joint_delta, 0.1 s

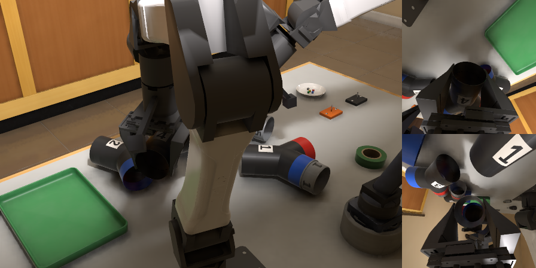R joints 61 13 101 24 82 -31, 288 108 110, 20 65 -73, -97 2 -25, 58. L joints 11 -18 121 72 89 -38, 239 289 110, 7 -4 -100, 76 65 3, 61. Camera -314 537 545, 72 -45 -53, -53 -85 0

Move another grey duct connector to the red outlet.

R482502496553488507490 L497500503501514501490
